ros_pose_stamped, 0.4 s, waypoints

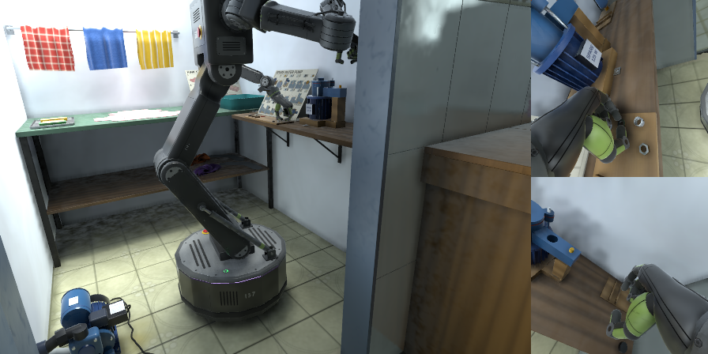R 473 -184 1036, 0 0 -100, 99 13 0, 23, tips 17 21 106, 17 73 107, 6 44 74, -10 40 66, -21 39 60. L 390 226 770, 0 1 -100, -62 78 1, 3, tips 18 -33 107, 18 -58 108, 7 -43 69, -10 -40 61, -21 -40 56. Base. Camera -329 -1296 1027, 35 88 -32, 93 -38 -3
right_pose: {position: {x: 0.4734, y: -0.1836, z: 1.0358}, orientation: {x: 0.658, y: 0.753, z: 0.000, w: 0.002}}
right_gripper: {position: 0.0230}
right_thumb: {thumb_x: 0.0168, thumb_y: 0.0205, thumb_z: 0.1061}
right_index: {index_x: 0.0169, index_y: 0.0732, index_z: 0.1073}
right_middle: {middle_x: 0.0062, middle_y: 0.0439, middle_z: 0.0743}
right_ring: {ring_x: -0.0097, ring_y: 0.0400, ring_z: 0.0658}
right_little: {little_x: -0.0209, little_y: 0.0392, little_z: 0.0597}
left_pose: {position: {x: 0.3902, y: 0.2261, z: 0.7702}, orientation: {x: -0.328, y: 0.945, z: 0.006, w: 0.001}}
left_gripper: {position: 0.0027}
left_thumb: {thumb_x: 0.0176, thumb_y: -0.0328, thumb_z: 0.1069}
left_index: {index_x: 0.0183, index_y: -0.0577, index_z: 0.1082}
left_middle: {middle_x: 0.0066, middle_y: -0.0433, middle_z: 0.0693}
left_ring: {ring_x: -0.0099, ring_y: -0.0402, ring_z: 0.0614}
left_little: {little_x: -0.0214, little_y: -0.0399, little_z: 0.0556}
base: {forward: 0.0000, left: 0.0000, turn_left: 0.000}

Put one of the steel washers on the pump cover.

right_pose: {position: {x: 0.4731, y: -0.1838, z: 1.0360}, orientation: {x: 0.658, y: 0.753, z: 0.000, w: 0.002}}
right_gripper: {position: 0.0236}
right_thumb: {thumb_x: 0.0168, thumb_y: 0.0205, thumb_z: 0.1062}
right_index: {index_x: 0.0166, index_y: 0.0740, index_z: 0.1076}
right_middle: {middle_x: 0.0062, middle_y: 0.0439, middle_z: 0.0744}
right_ring: {ring_x: -0.0097, ring_y: 0.0399, ring_z: 0.0656}
right_little: {little_x: -0.0206, little_y: 0.0392, little_z: 0.0599}
left_pose: {position: {x: 0.3901, y: 0.2264, z: 0.7837}, orientation: {x: -0.328, y: 0.945, z: 0.006, w: 0.001}}
left_gripper: {position: 0.0000}
left_thumb: {thumb_x: 0.0175, thumb_y: -0.0351, thumb_z: 0.1055}
left_index: {index_x: 0.0184, index_y: -0.0547, index_z: 0.1067}
left_middle: {middle_x: 0.0066, middle_y: -0.0438, middle_z: 0.0687}
left_ring: {ring_x: -0.0099, ring_y: -0.0407, ring_z: 0.0608}
left_little: {little_x: -0.0214, little_y: -0.0399, little_z: 0.0546}
